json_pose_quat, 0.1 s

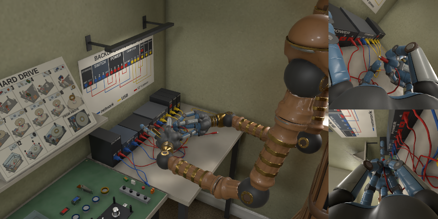R 662 -12 134, 75 66 -4, -49 52 -70, 0, tips 0 -8 179, 10 0 179, 0 12 180, -10 0 180. L 690 1 131, 44 -90 -1, 0 -1 100, 24, tips 0 22 163, 145 0 158, 0 -22 163, -142 -1 160. Base. Camera -12 1209 1011, 45 -74 -49, -85 -52 0
{"right": {"position": [0.662, -0.012, 0.134], "rotation": [0.694, -0.489, 0.529, -0.020], "gripper": 0.000, "thumb": [0.000, -0.008, 0.179], "index": [0.010, 0.000, 0.179], "middle": [0.000, 0.012, 0.180], "ring": [-0.010, 0.000, 0.180]}, "left": {"position": [0.690, 0.001, 0.131], "rotation": [0.687, 0.691, 0.160, 0.160], "gripper": 0.024, "thumb": [0.000, 0.022, 0.163], "index": [0.145, 0.000, 0.158], "middle": [0.000, -0.022, 0.163], "ring": [-0.142, -0.001, 0.160]}, "base": [0.000, 0.000, 0.000]}

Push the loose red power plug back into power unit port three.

{"right": {"position": [0.663, -0.011, 0.133], "rotation": [0.694, -0.489, 0.528, -0.020], "thumb": [0.000, 0.011, 0.166], "index": [-0.018, 0.000, 0.159], "middle": [0.000, -0.017, 0.160], "ring": [0.019, 0.000, 0.160]}, "left": {"position": [0.685, 0.009, 0.132], "rotation": [0.688, 0.690, 0.161, 0.157], "middle": [0.000, -0.022, 0.162], "ring": [-0.151, 0.000, 0.153]}}
